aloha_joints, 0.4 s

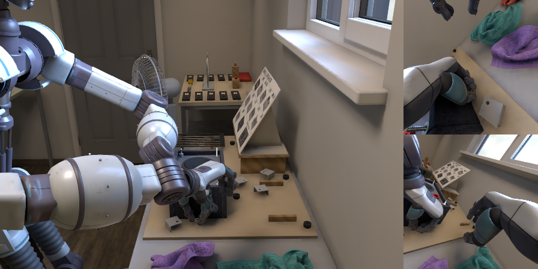R joints 71 71 -76 106 114 -18 -41, 680 -261 1036, 31 34 -89, 59 66 46, 40, tips 21 27 153, 33 88 155, 9 88 155. L joints 69 18 -86 103 21 -85 71, 608 -127 885, 3 12 -99, -98 20 -1, 6, tips 21 -44 154, 34 -72 155, 9 -70 156. Torso joints 551. Base. Camera 657 -1186 1588, -2 93 -37, 100 1 -3
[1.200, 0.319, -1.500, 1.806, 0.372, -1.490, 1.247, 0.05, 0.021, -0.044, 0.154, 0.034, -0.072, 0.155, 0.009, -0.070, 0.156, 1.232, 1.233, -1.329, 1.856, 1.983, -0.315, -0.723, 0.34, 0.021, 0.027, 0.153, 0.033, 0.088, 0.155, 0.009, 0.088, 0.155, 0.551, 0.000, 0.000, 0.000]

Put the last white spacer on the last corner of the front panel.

[1.222, 0.295, -1.472, 1.821, 0.400, -1.538, 1.235, 0.00, 0.022, -0.055, 0.151, 0.033, -0.069, 0.153, 0.008, -0.064, 0.153, 1.230, 1.233, -1.328, 1.855, 1.986, -0.315, -0.726, 0.34, 0.021, 0.027, 0.153, 0.033, 0.088, 0.155, 0.009, 0.088, 0.155, 0.551, 0.000, 0.000, 0.000]
